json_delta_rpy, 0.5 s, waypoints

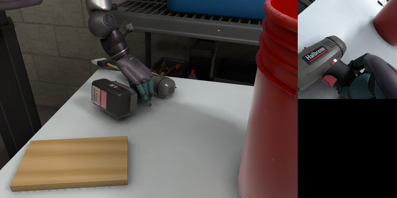R 417 354 25, -11 -1 -99, 83 54 -9, 21, tips 23 31 124, 26 76 129, 5 58 118, -13 55 116, -29 103 103. Camera 1048 30 458, -74 42 -53, 50 87 -1

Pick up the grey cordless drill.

{"arm": {"position": {"x": -1.2, "y": -1.6, "z": -2.9}, "rotation": {"roll": -0.3, "pitch": 0.5, "yaw": -0.1}, "grip": 0.06, "thumb": {"thumb_x": 1.0, "thumb_y": 39.0, "thumb_z": -18.6}, "index": {"index_x": -2.2, "index_y": -17.1, "index_z": -1.9}, "middle": {"middle_x": -0.3, "middle_y": -9.9, "middle_z": -5.6}, "ring": {"ring_x": 1.4, "ring_y": -7.0, "ring_z": -3.0}, "little": {"little_x": 0.8, "little_y": 1.5, "little_z": -1.2}}}
